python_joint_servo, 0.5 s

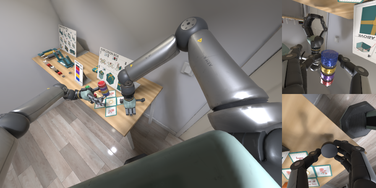R joints 108 13 -127 107 -54 6 12, 471 -61 62, 1 0 -100, -98 19 -1, 42, tips 0 -29 144, 23 21 146, 0 30 147, -23 21 145. L joints 70 28 -91 45 -56 86 -75, 589 81 166, -27 -96 3, 96 -27 -2, 40, tips 0 31 144, 23 -78 145, 0 -27 146, -23 -78 145. Torso joints 784. Base. Camera 130 -23 655, 60 -20 -78, -32 -95 0
right.servo_j([1.877, 0.232, -2.217, 1.875, -0.939, 0.104, 0.202])
right.gripper.move(0.042)
right.move_thumb(0.000, -0.029, 0.144)
right.move_index(0.023, 0.021, 0.146)
right.move_middle(0.000, 0.030, 0.147)
right.move_ring(-0.023, 0.021, 0.145)
left.servo_j([1.215, 0.487, -1.584, 0.789, -0.975, 1.502, -1.314])
left.gripper.move(0.040)
left.move_thumb(0.000, 0.031, 0.144)
left.move_index(0.023, -0.078, 0.145)
left.move_middle(0.000, -0.027, 0.146)
left.move_ring(-0.023, -0.078, 0.145)
torso.move(0.784)
base.move(0.000, 0.000, 0.000)

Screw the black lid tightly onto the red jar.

right.servo_j([2.159, 0.180, -2.241, 1.858, -0.875, 0.399, -0.745])
right.gripper.move(0.027)
right.move_thumb(0.000, -0.016, 0.141)
right.move_index(0.023, 0.016, 0.144)
right.move_middle(0.000, 0.015, 0.144)
right.move_ring(-0.023, 0.017, 0.144)
left.gripper.move(0.025)
left.move_thumb(0.000, -0.002, 0.131)
left.move_middle(0.000, 0.022, 0.119)
left.move_ring(-0.023, -0.079, 0.145)
